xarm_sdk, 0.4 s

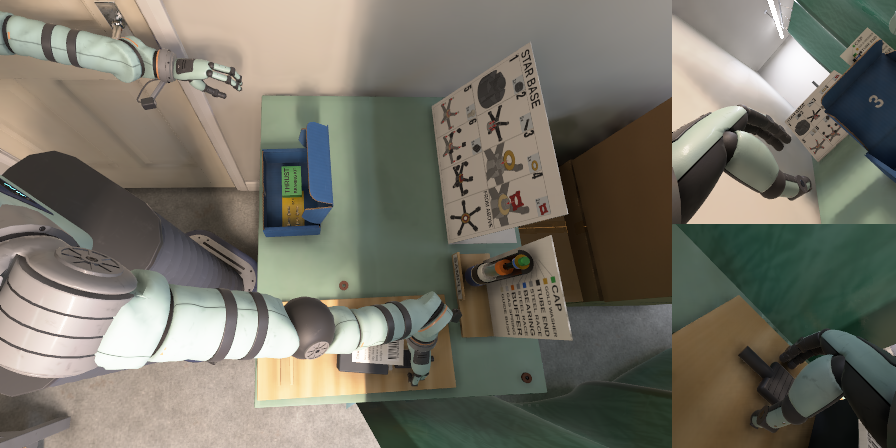R 198 -696 25, 0 0 -100, -85 -53 0, 63, tips 12 2 105, 18 76 106, 3 77 105. L 459 -19 219, 34 -58 -74, -39 63 -67, 43, tips 12 -11 104, 18 -67 106, 4 -67 105. Base. Camera 130 -450 930, 26 9 -96, 53 -85 7
right.set_servo_cartesian([198.0, -696.2, 24.6, -179.8, 0.1, -58.1])
right.set_gripper_position(662)
right.move_thumb(12.4, 1.6, 104.7)
right.move_index(18.0, 76.4, 105.7)
right.move_middle(3.4, 77.4, 104.9)
left.set_servo_cartesian([459.0, -19.0, 219.3, -137.9, -0.3, -148.9])
left.set_gripper_position(452)
left.move_thumb(12.2, -11.4, 104.5)
left.move_index(17.6, -66.8, 105.5)
left.move_middle(3.8, -67.1, 105.2)
base.move(0.0, 0.0, 0.0)

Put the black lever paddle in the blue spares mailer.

right.set_servo_cartesian([198.2, -695.3, 25.6, -179.7, 0.1, -58.1])
right.move_thumb(12.3, 1.7, 104.7)
right.move_index(18.0, 76.6, 105.7)
left.set_servo_cartesian([459.0, -19.4, 219.3, -137.9, -0.2, -148.9])
left.set_gripper_position(449)
left.move_thumb(12.3, -11.3, 105.1)
left.move_index(17.7, -66.8, 105.5)
left.move_middle(3.8, -67.0, 105.1)
